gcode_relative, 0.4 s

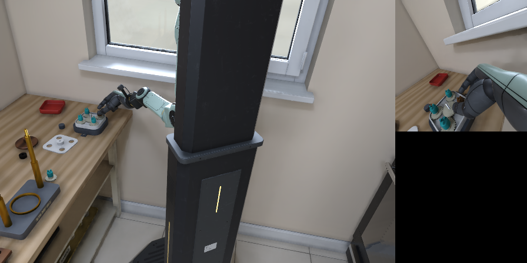R 567 202 81, 17 79 -59, 98 -21 0, 16, tips 20 31 149, 21 81 150, 8 53 90, -14 49 80. Base. Camera -738 393 841, 73 -39 -56, -43 -90 8

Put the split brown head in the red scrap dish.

G91 G1 X0.5 Y-0.1 Z-11.0 A0.0 B0.0 C0.0 S15.9
